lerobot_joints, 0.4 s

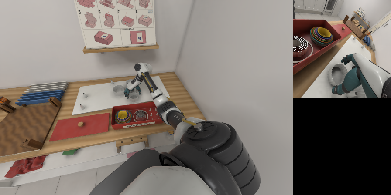R joints 37 26 80 60 -104 -64, 528 -309 53, 0 0 -100, 30 95 0, 84, tips 15 -3 124, 24 96 126, 7 97 126, -10 41 66, -22 39 59. Torso joints 359. Base. Camera 68 -55 608, 51 -43 -75, -63 -78 2
{"j1.pos": 37.3, "j2.pos": 25.5, "j3.pos": 79.8, "j4.pos": 60.2, "j5.pos": -103.6, "j6.pos": -64.1, "grip.pos": 87, "thumb_x.pos": 15.4, "thumb_y.pos": -2.6, "thumb_z.pos": 124.4, "index_x.pos": 23.7, "index_y.pos": 96.2, "index_z.pos": 125.7, "middle_x.pos": 6.7, "middle_y.pos": 96.6, "middle_z.pos": 125.9, "ring_x.pos": -10.0, "ring_y.pos": 40.5, "ring_z.pos": 65.8, "little_x.pos": -21.5, "little_y.pos": 38.8, "little_z.pos": 59.4, "t1.pos": 358.7, "forward.pos": 0.0, "left.pos": 0.0, "turn_left.pos": 0.0}

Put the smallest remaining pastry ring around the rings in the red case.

{"j1.pos": 36.8, "j2.pos": 25.2, "j3.pos": 78.9, "j4.pos": 59.6, "j5.pos": -102.7, "j6.pos": -65.2, "grip.pos": 88, "thumb_x.pos": 15.4, "thumb_y.pos": -3.0, "thumb_z.pos": 124.4, "index_x.pos": 23.7, "index_y.pos": 96.7, "index_z.pos": 125.6, "middle_x.pos": 6.7, "middle_y.pos": 96.5, "middle_z.pos": 125.9, "ring_x.pos": -10.1, "ring_y.pos": 40.4, "ring_z.pos": 65.1, "little_x.pos": -21.3, "little_y.pos": 38.8, "little_z.pos": 59.5, "t1.pos": 358.7, "forward.pos": 0.0, "left.pos": 0.0, "turn_left.pos": 0.0}
